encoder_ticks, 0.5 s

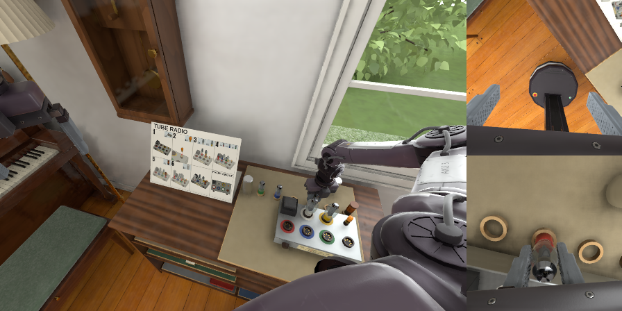R joints 64 76 -109 72 -46 6 115, 359 -562 63, 0 0 -100, -42 -91 0, 31. L joints 149 18 -132 91 -74 55 149, 494 136 549, 0 0 -100, 0 -100 0, 110. Torso joints 868. Base. Head -29 46. Camera 127 -42 800, 61 -33 -72, -48 -88 0
2781,2909,809,2869,1521,2119,3355,31,3745,2252,545,3078,1202,2669,3739,110,868,0,0,2048,1722,2569

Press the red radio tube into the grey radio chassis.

2799,2934,820,2897,1495,2108,3350,17,3746,2253,545,3079,1202,2669,3740,110,868,0,0,2048,1723,2569
